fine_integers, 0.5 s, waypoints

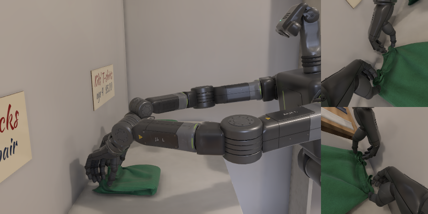R 734 -14 43, 12 -1 -99, 80 59 9, 23, tips 15 27 124, 21 66 125, 4 66 125, -13 66 122, -28 68 109. L 741 121 45, 13 0 -99, -71 69 -9, 23, tips 15 -28 124, 21 -66 125, 4 -66 125, -12 -66 122, -28 -68 109. Base. Camera 556 998 459, 1 -98 -21, -100 0 -3
73449,-1432,4288,13691,27010,645,2339,1519,2741,12395,2081,6565,12547,398,6596,12526,-1279,6645,12182,-2795,6820,10927,74136,12114,4482,-11828,27851,-771,2346,1518,-2753,12423,2079,-6610,12520,382,-6590,12502,-1234,-6604,12179,-2751,-6807,10908,0,0,0

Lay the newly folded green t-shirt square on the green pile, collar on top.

74098,-1265,4343,13436,26546,966,2322,1521,2725,12388,2077,6553,12548,402,6601,12521,-1298,6667,12205,-2804,6766,10925,74807,11797,4494,-11634,27386,-1157,2369,1533,-2710,12437,2061,-6653,12522,383,-6603,12500,-1226,-6592,12176,-2758,-6740,10936,-21,0,0
